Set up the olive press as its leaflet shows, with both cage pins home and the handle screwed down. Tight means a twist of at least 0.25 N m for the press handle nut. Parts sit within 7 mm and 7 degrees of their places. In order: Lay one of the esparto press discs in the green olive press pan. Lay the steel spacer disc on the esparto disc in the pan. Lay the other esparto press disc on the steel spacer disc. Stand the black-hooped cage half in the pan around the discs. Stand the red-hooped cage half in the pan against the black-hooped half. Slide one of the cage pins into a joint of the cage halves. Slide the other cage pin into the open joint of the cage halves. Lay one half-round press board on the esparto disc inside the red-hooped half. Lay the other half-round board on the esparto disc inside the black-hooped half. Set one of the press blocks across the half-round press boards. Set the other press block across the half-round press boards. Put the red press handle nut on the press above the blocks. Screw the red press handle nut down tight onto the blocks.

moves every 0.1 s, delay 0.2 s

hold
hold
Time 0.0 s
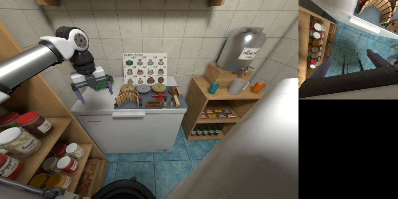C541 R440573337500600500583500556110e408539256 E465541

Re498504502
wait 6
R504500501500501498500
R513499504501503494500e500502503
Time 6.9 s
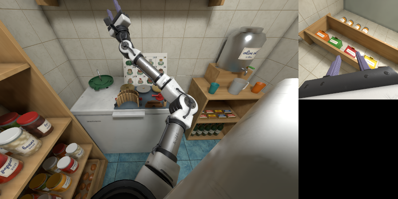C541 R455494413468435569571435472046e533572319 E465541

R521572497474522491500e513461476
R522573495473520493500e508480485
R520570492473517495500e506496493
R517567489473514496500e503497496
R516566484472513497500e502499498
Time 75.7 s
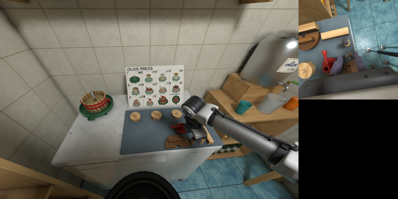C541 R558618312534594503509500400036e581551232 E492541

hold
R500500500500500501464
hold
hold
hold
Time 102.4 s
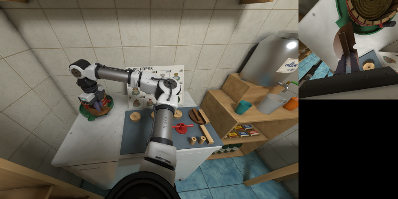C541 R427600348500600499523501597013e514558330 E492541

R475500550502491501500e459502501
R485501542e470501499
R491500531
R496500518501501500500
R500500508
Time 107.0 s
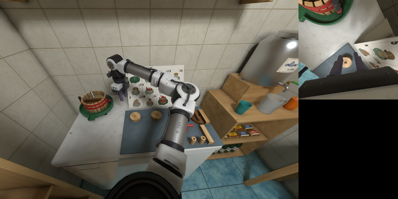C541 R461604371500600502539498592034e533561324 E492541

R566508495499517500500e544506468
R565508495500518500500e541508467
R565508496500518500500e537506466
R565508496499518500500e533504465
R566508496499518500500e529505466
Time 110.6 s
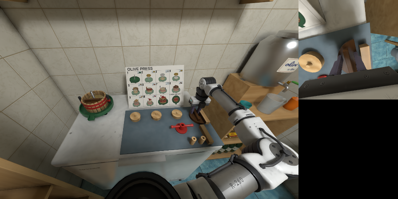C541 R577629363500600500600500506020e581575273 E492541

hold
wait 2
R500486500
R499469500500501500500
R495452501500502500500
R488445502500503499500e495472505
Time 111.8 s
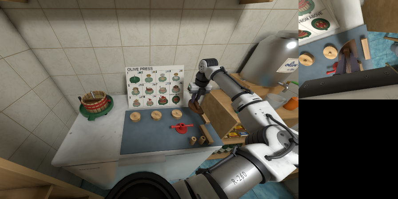C541 R565601365500600500600500495013e577561278 E492541

R438493512500516501500e484491527
R438492512500516501500e482491528
R439493511500516501500e479490529
R439493511500517500500e477490529
R439493511500517500500e474489530
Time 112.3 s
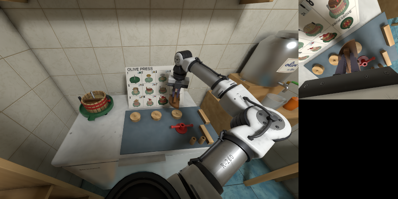C541 R536598371500600500595500470013e571557289 E492541

R438492511500516500500e471489530
R438493511501516500500e468490530
R438492511501516500500e465490530
R438492512500516500500e462490529
R439492512500516501500e459491528
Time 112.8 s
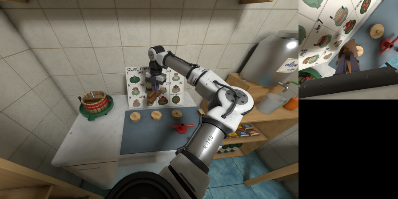C541 R505594376501600500583499444013e557551304 E492541

R438493511500516501500e457493526
R438493511501516500500e454493524
R438493511501516500500e451494522
R439493511501516500500e448495520
R439492511501516500500e445497518
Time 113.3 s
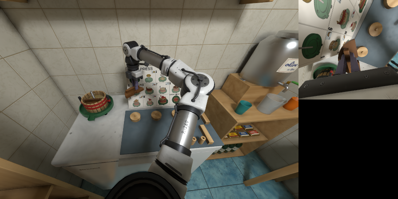C541 R473590382500600499564499423013e536547319 E492541

R438492511501516500500e441498515
R438492512501516501500e439499511
R438493512501516501500e434501508
R439493512501516500500e429504503
R444495510500514500500e429507497
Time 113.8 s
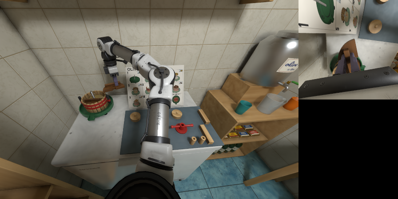C541 R442587388500600500539499408013e506545327 E492541

R450497510501513500500e429509492
R457505509501511500500e432513487
R463522507501510500500
R473536506501507500500
R486538505500504500500
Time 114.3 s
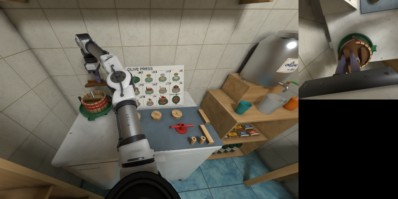C541 R414585393500600499515499401013e470549326 E492541

R495528502
R499514501
hold
hold
hold
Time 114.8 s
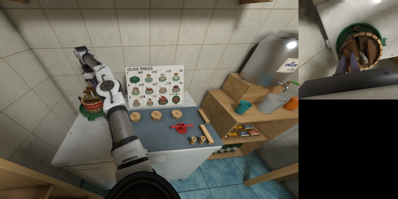C541 R407600395500600500508500400013e462558325 E492541

hold
R500501491501499501500
R499502483
R500502485
R500502494499500501500e510497501
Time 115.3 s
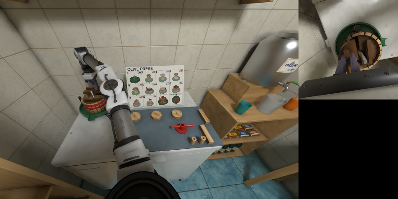C541 R407600393500600501509501400013e465557326 E492541

R500505499
R500508500
R500511500
R500513501
R500515501
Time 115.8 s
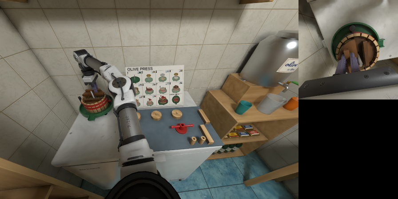C541 R406603390499600500509500400013e473556329 E492541

R500517501
R500515500
R500512500
hold
R500502500
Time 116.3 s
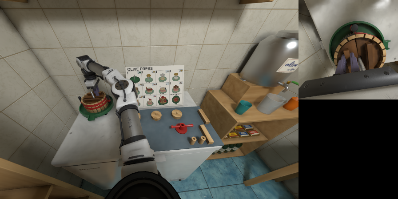C541 R407611390499600500509500400013e474560330 E492541

R500501500
hold
R500501500500500500515
hold
hold
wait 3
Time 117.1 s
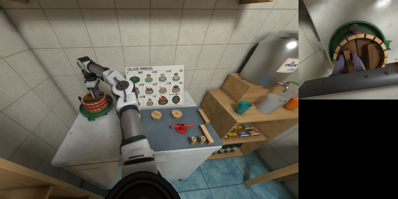C541 R407612390499600500509500400028e474561330 E492541

R500486500
R504473499500499500514e501484496
R520469493501495501500
R540478486500490500500
R555490482500487500500
R558499480499485500500e572489499
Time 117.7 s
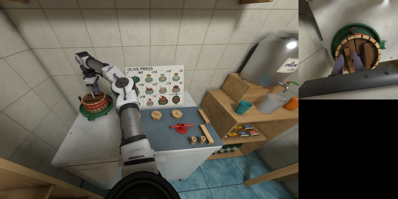C541 R409604389499600501512501401028e478556330 E492541

R559504478499485500500e570492494
R559507478499484499500e566496489
R560509478499484499500e563500486
R560509479499485500500e561501482
R560508479499485500500
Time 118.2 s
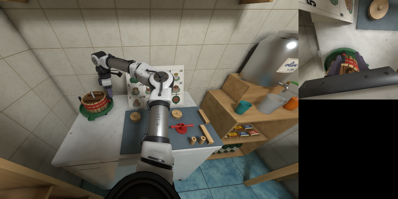C541 R441603378499600501539501408042e520550327 E492541

R560508478499485500500
R559509478499485500500e553506472
R559509479499485500500e551505468
R559508479500485499500
R559508479500485499500
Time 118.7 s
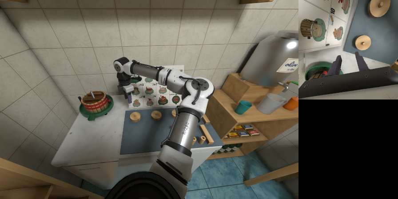C541 R468606368499600501559501419042e543552316 E492541

R559509479499485500500
R559509479499485500500e540511458
R559509479499485499500e536509456
R559508479500485499500e532509454
R559508480500485500500e529513453
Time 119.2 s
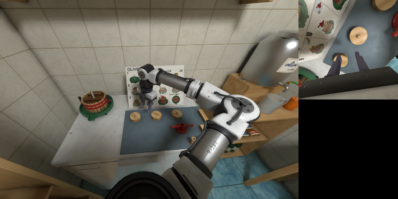C541 R498611358499600501578501438042e566557297 E492541

R559508480500485500500e525513453
R558508479499485499500e521512454
R558508479499485499500e518511453
R559508479500485500500
R559508480500485500500
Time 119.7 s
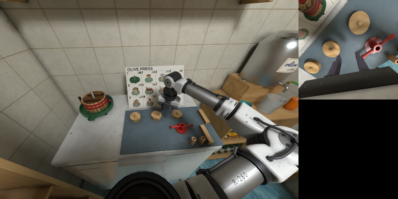C541 R528615347499600501592501461042e580563273 E492541

R558508480500485499500e508511459
R558508480499485499500e505507462
R558508479499485499500e503507465
R557508480500486500500e502510466
R549506483500488500500e501508473
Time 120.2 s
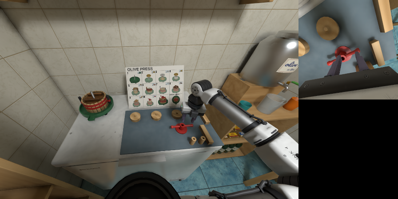C541 R561619335499600500599501489042e586570247 E492541

R539505487500490499500e500506481
R522503493500494499500e500503489
R508502497e500501495
hold
hold
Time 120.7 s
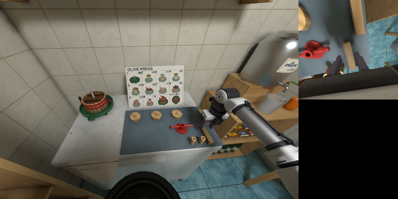C541 R580623328499600501600501506042e586574238 E492541

hold
R500506501500499500500
R500513502499498500500
R500520502
R499522501
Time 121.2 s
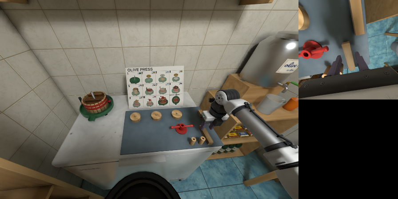C541 R580626329500600500600500507042e586576239 E492541

R500519500
R500513500
R500506500
hold
hold
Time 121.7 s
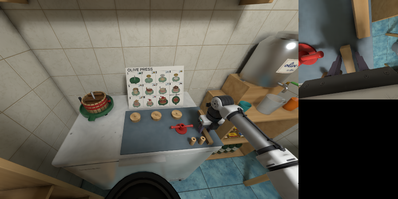C541 R580633329500600499600500508042e586580239 E492541

R500500500500500500460
R500500500500500500460
R500500500500500500460
hold
R500500500500500500463
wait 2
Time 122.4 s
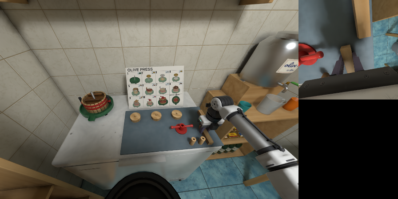C541 R580633329500600500600500508025e586580239 E492541

hold
R499485500
R497470501e500482501
R487457505e499474508
R474454509e499473514
R459461514e498478523
R451469517e498481527
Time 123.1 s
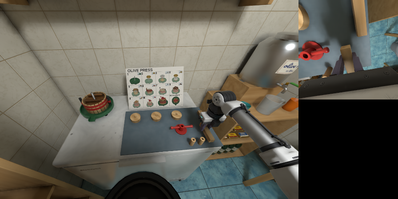C541 R578624330500600500600500507025e586575240 E492541

R444482519e497488533
R442489520500500500500e495489537
R441494520e493490540
R441496520e490490543
R441496520e487491545
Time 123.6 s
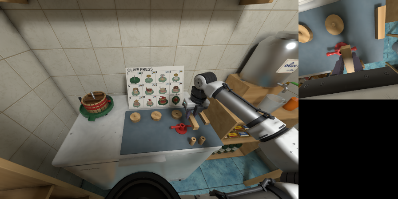C541 R553609338500600500600500508025e584565255 E492541

R440496520e485492545
R441496521e481491547
R441496520500499500500e477491548
R441497520e473492548
R440496520e470491546
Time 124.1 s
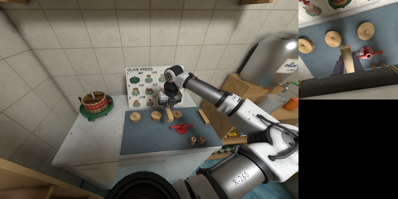C541 R523607349500600499600500508025e577560278 E492541

R441496521e467493545
R441496520e464494543
R441496520e460494541
R440496520e457495539
R440496520e454495536
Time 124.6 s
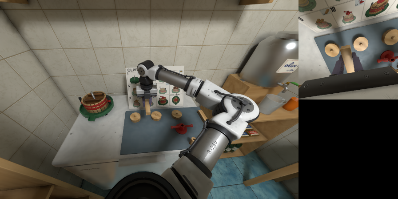C541 R492606359500600499600500508025e561556302 E492541

R441496521e452497533
R441496521501499500500e449498530
R441496521e447499527
R440496520e444499523
R441496520e441500520
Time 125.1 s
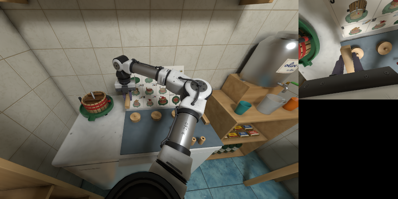C541 R459603371501600499600500509025e531554323 E492541

R441496521e439502516
R441496521e437503512
R441496521e433504507
R443496520e432504501
R451496518e437504496
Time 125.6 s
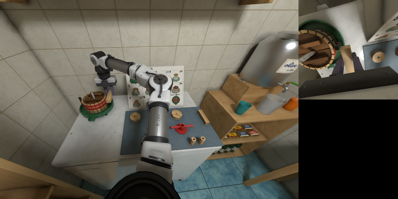C541 R428602381501600499600500509025e499555331 E492541

R461497515
R478498509
R492500504
hold
hold
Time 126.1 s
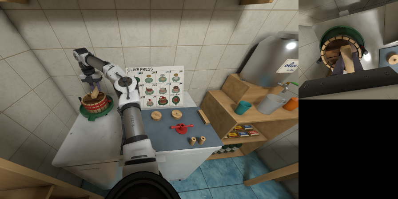C541 R409600388501600499600499509025e476556330 E492541

hold
hold
R500503500
R499507501500501501500
R499512501
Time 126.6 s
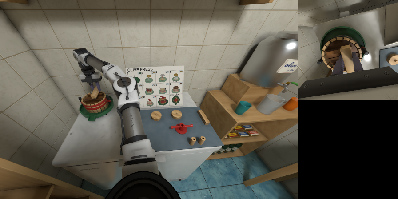C541 R409600388500600499600500509025e476557330 E492541

R499515500
R499513500
R500509500
R500505500
hold
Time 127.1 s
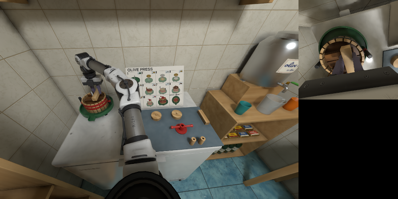C541 R408606388500600499600500508025e477559331 E492541

hold
hold
R500500500500500500513
hold
hold
hold
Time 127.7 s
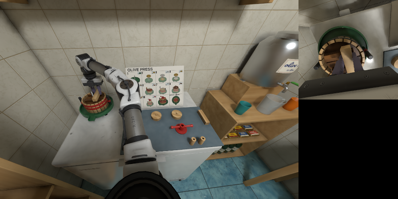C541 R408607388500600499600500508025e478560331 E492541

hold
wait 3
R500485500
R501469500
R504453499e493476492
R511447498500500500504e498472492
